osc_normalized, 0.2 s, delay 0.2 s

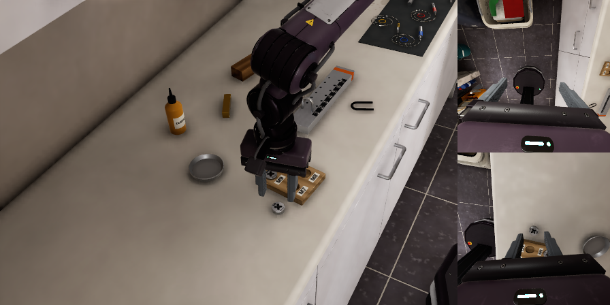R 577 -477 57, 1 0 -100, 35 -94 0, 43. L 516 -35 310, 0 0 -100, 0 -100 0, 110. Camera 1052 -117 732, -51 -51 -69, -64 77 -9

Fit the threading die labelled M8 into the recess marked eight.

[-0.005, 0.000, -0.001, 0.000, 0.000, 0.000, 0.22, 0.000, 0.000, 0.000, 0.000, 0.000, 0.000, -1.00]
